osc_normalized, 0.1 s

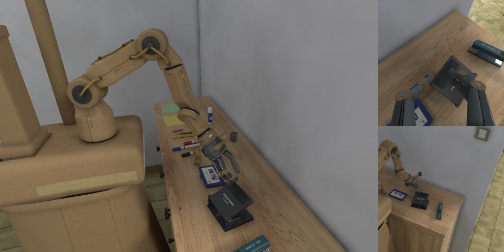R 447 -152 123, 49 -40 -78, -63 -78 0, 27, tips 0 -21 122, 10 20 123, -10 20 123. Camera 229 -679 555, 15 89 -43, 98 -19 -5

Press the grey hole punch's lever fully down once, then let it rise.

[0.041, -0.015, -0.071, 0.000, 0.000, 0.000, 0.48, 0.000, 0.000, 0.000, 0.000, 0.000, 0.000, 0.000, 0.000, 0.000]
